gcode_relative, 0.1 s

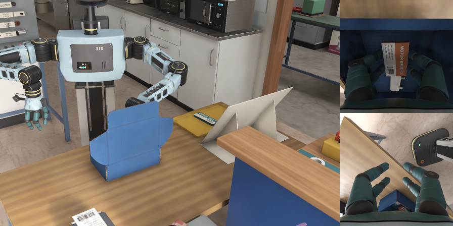R 420 -236 160, 0 0 -100, -94 34 0, 28, tips 19 -22 131, 19 22 131, -19 22 131, -19 -22 131. L 503 167 38, -1 0 -100, 93 37 -1, 44, tips 19 28 130, 19 -32 131, -19 -31 131, -19 29 131. Base. Camera 1788 33 890, -87 19 -45, 19 98 3

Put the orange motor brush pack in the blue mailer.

T1 G91 G1 X0.0 Y0.0 Z0.0 A0.0 B0.0 C0.0 S28.3
T2 G91 G1 X0.0 Y-0.2 Z-1.0 A0.0 B0.0 C0.0 S30.2
T2 M100 (thumb) 0.0 8.1 2.0
T2 M100 (index) 0.0 -13.5 3.5
T2 M100 (middle) 0.0 -13.5 4.0
T2 M100 (ring) 0.0 12.6 3.5
